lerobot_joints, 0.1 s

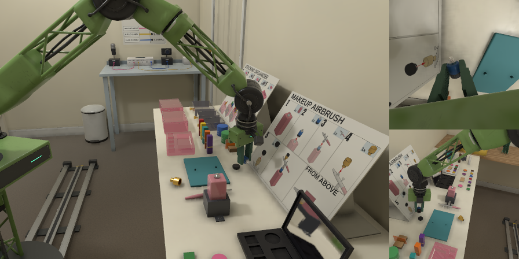R joints -14 50 84 8 46 -131, 955 240 37, 0 10 -99, -66 -75 -7, 22. Torso joints 566. Base. Camera 1017 -663 515, -24 90 -37, 97 25 0
{"j1.pos": -13.5, "j2.pos": 49.6, "j3.pos": 83.7, "j4.pos": 7.9, "j5.pos": 46.0, "j6.pos": -130.7, "grip.pos": 22, "t1.pos": 566.1, "forward.pos": 0.0, "left.pos": 0.0, "turn_left.pos": 0.0}

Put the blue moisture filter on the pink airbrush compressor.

{"j1.pos": -11.3, "j2.pos": 48.1, "j3.pos": 83.0, "j4.pos": 19.0, "j5.pos": 49.7, "j6.pos": -120.6, "grip.pos": 0, "t1.pos": 566.1, "forward.pos": 0.1, "left.pos": -0.1, "turn_left.pos": 0.0}
